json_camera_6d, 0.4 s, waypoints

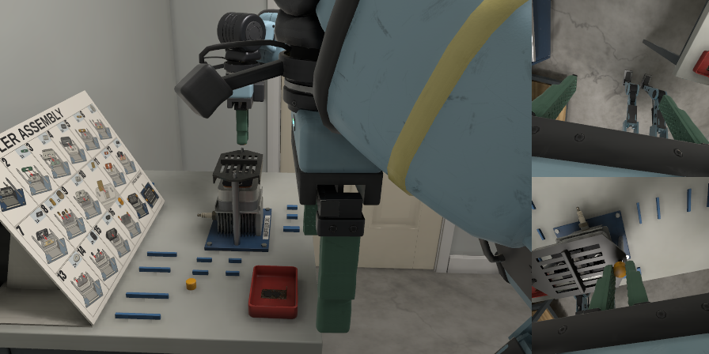R -48 -84 939, -1 92 39, 5 -39 92, 15. L 43 62 339, 0 92 39, 1 -39 92, 110. Base. Camera 471, 0 -92 -39
{"right": {"position": [-0.048, -0.084, 0.939], "rotation": [-0.998, -0.029, 0.047, 0.055, -0.390, 0.919], "gripper": 0.015}, "left": {"position": [0.043, 0.062, 0.339], "rotation": [-1.000, -0.003, 0.008, 0.008, -0.392, 0.920], "gripper": 0.110}, "base": [0.000, 0.000, 0.000]}

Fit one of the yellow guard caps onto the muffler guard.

{"right": {"position": [-0.048, -0.081, 0.941], "rotation": [-0.999, -0.028, 0.046, 0.054, -0.389, 0.919], "gripper": 0.000}, "left": {"position": [0.043, 0.062, 0.339], "rotation": [-1.000, -0.003, 0.008, 0.008, -0.391, 0.920], "gripper": 0.110}, "base": [0.000, 0.000, 0.000]}
